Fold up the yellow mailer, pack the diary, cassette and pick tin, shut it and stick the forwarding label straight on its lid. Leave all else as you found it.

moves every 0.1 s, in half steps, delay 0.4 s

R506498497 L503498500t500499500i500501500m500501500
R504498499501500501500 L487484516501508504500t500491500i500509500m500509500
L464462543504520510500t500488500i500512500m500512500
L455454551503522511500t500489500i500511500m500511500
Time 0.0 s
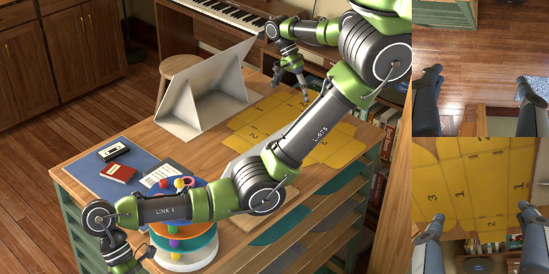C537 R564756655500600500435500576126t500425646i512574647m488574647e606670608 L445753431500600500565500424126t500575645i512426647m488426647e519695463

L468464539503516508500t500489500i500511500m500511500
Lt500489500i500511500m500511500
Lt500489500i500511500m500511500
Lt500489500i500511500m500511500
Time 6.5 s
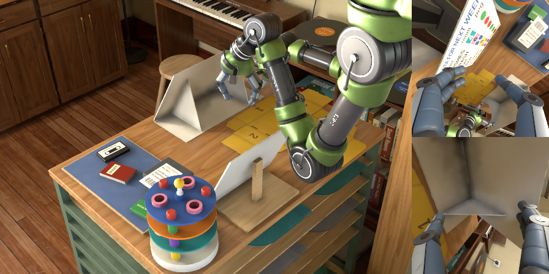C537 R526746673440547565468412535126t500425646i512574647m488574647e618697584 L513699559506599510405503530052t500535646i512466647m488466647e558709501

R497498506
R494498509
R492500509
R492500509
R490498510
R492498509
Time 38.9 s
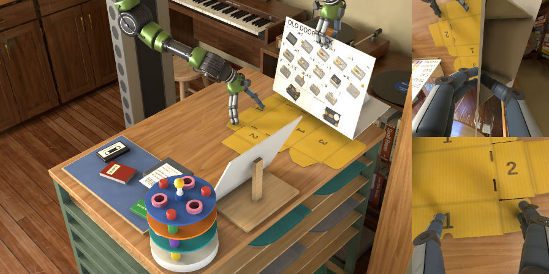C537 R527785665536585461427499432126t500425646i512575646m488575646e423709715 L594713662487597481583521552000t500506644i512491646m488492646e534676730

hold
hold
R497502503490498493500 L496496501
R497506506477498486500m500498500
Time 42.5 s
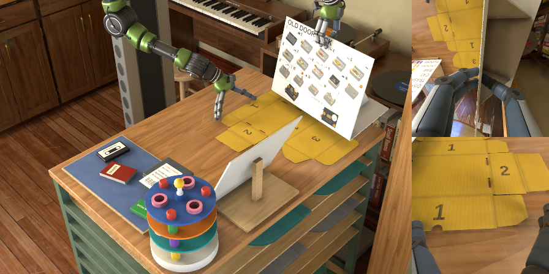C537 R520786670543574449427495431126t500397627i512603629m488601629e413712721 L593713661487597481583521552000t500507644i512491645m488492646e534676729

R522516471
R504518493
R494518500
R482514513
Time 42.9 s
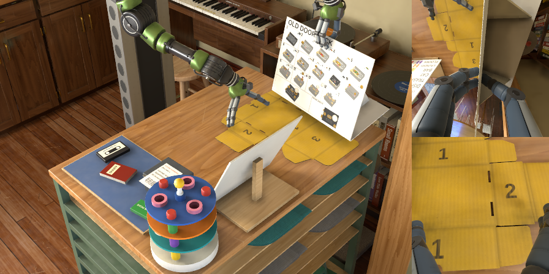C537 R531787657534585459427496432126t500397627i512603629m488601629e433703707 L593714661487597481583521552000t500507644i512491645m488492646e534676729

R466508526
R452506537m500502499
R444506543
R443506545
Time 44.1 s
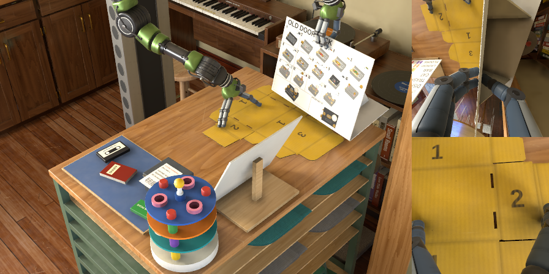C537 R520790666532587462426498432126t500399628i512603629m488603628e418711717 L593713661487597481583521552000t500507644i512491645m488492646e534676729

Rt500497498
R482506510t500497497
R461506520499498501500t500498498
R438506529500498500500
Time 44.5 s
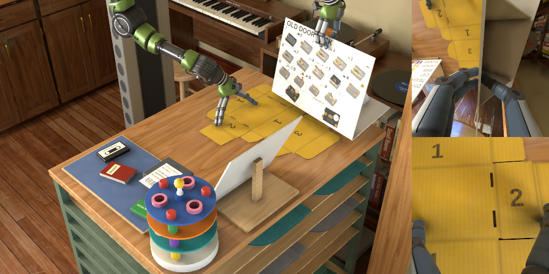C537 R518790667532587462427497432126t500399628i512603629m488602629e416711717 L593713661487597481583521552000t500507644i512491646m488492646e534676729

R424506535500496500500
R417506536
R416506535
R415506529500496500500
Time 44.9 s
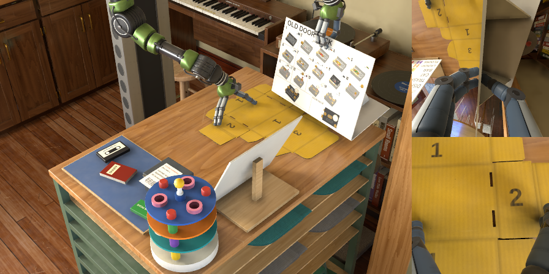C537 R515790668532587461427497432126t500397627i512603629m488602629e412712720 L593714661487597481583521552000t500507644i512491646m488492646e534676729

R415506524m500501499
R415506512
R414506502500496500500t500499499
R415506490
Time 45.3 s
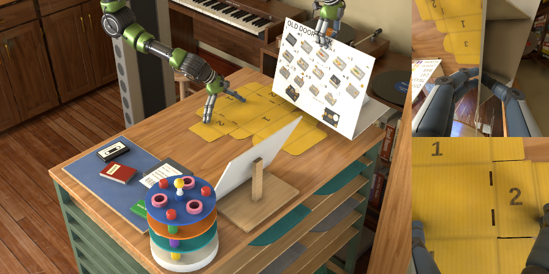C537 R504790673533587462428497431126t500397627i512603629m488602629e401714726 L593713661487597481583521552000t500507644i512491646m488492646e534676729

R416506480
R419506468500498500500 L497502500
R422506463500498500500 L497514500
R423506458m500502499 L497528500
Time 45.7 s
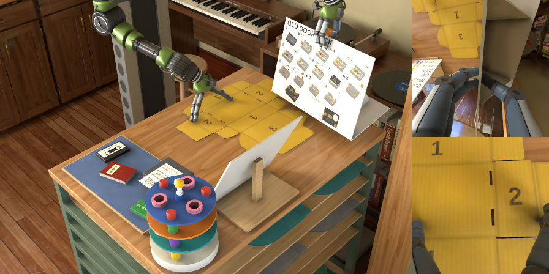C537 R491790674533587463429497430126t500397626i512603629m488602629e392715732 L593713661487597481583521552000t500507644i512491646m488492646e534676729

R426506456500498500500 L496536501
R426506456500498500500m500501499 L497538503
R426504456t500501501 L497538503
R437504464m500498501 L503532506
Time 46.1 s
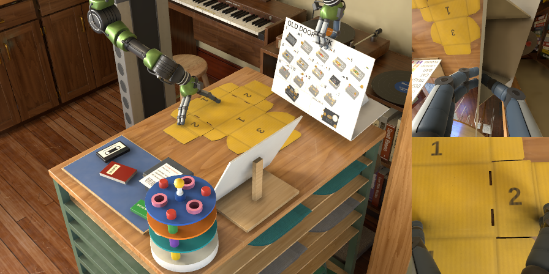C537 R479790669534586463430497429126t500396626i512603629m488602629e389714736 L593715661487597481583521552000t500507644i512491646m488492646e534676729

L513526513
R479496490 L523518517
R489484497t500502502 L529514522
R494470500t500503502 L531516522
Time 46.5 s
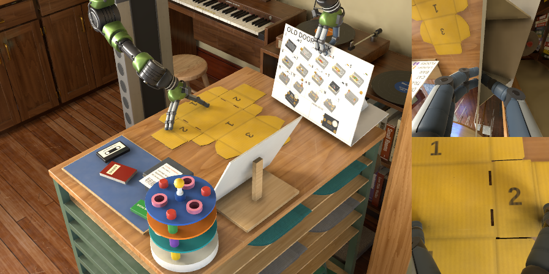C537 R469790662534587464431497428126t500395625i512603629m488604627e390714737 L593721661487597481583521552000t500507644i512491646m488492646e533677730

R497458500t500502501 L531518522
R499460501t500500499 L530520524
Rt500498498 L529520522
R499486501 L529522522
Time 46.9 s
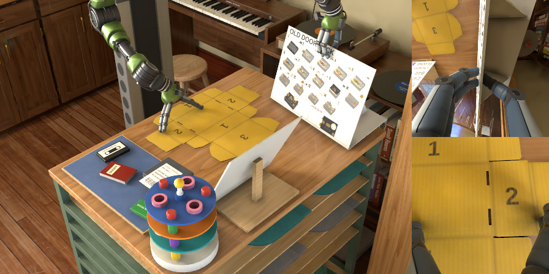C537 R465789660534587463431497428126t500396626i512603629m488601630e390714738 L597724664487597481583521552000t500507644i512491646m488492646e535677732

L530524521
L529524519t500488495i500509496m500510495
L526524520
L520522517
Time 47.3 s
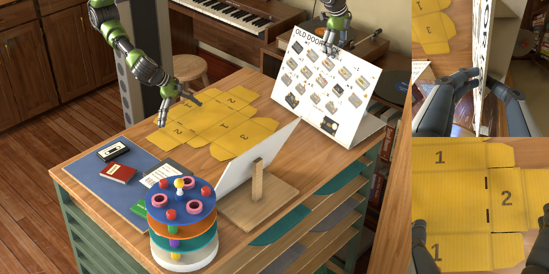C537 R465784660534587463431497428126t500400629i512603629m488601630e389714739 L603727668487597481583521552000t500508644i512492645m488493645e538676733

L513514513
hold
R499500501
hold
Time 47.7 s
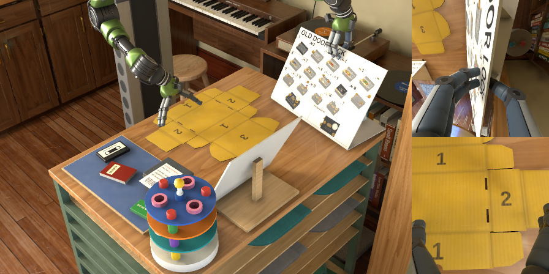C537 R465783660534587463431497428126t500400629i512603629m488601630e389714739 L608730671487597481583521552000t500508645i512492645m488493645e540675735

hold
hold
hold
R500500500
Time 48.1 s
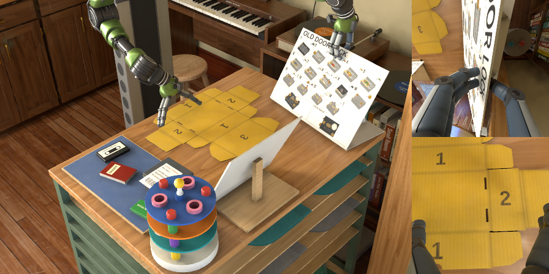C537 R464783660534587463431497428126t500400629i512603629m488601630e389714739 L609731671487597481583521551000t500508645i512491645m488492645e541675735

R501500499
hold
R501500501
hold
hold
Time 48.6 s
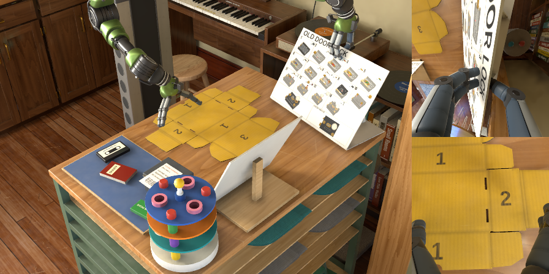C537 R465783660534587463431497428126t500400629i512603629m488601630e389714739 L609731671487597481583521551000t500507645i512491645m488492645e541675735

R503492503497494503500t500509507i500490506m500490506 L499504504t500494497i500504498m500505498
R503484503496488507500t500513509i500486508m500487508 L500502503t500499500i500501500m500501500
R504478504494482509500i500488507m500487508 L500500503t500502500i500499500m500499500
R504476507494480509500t500508505i500489507m500489507 Lt500503500i500498500m500498500
R506474508494480509500t500512508i500488508m500488508 Lt500504500i500497500m500497500
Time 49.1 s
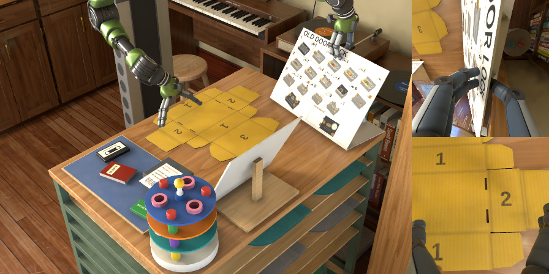C537 R465784660534587463431497428126t500400629i512602629m488600630e389714739 L609731671487597481583521551000t500507645i512491645m488492645e541675735

R506476508493482510500t500511507i500489507m500489507 Lt500510500i500492500m500491500
R506476511493482510500t500512506i500489507m500489506 L497498503t500517501i500481501m500480501
R506480511493482510500t500513503i500489504m500489503 L499494504t500521500i500474500m500475500
R509482514494482509500t500511501i500489502m500489501 L509472511t500515500i500484501m500484501
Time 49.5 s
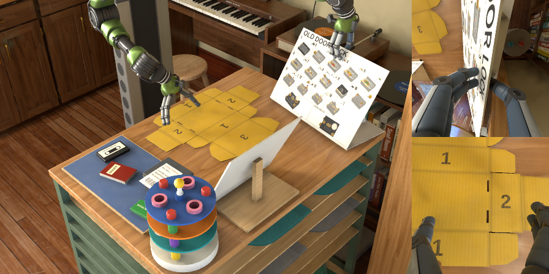C537 R466781661534587464438492422126t500413638i512586639m488585640e389714738 L609731671487597481583521552004t500510645i512489645m488490645e541675735

R507486515493482510500t500512500i500488501m500487501 L520450517i500495500m500494500
R510488518494480509500t500511500i500488500m500488500 L529432522
R512490520493480510500t500512500i500488500m500488500 L531424522497498500500m500501500
R512490520494480509500t500511500i500489500m500489500 L516418513483484500500
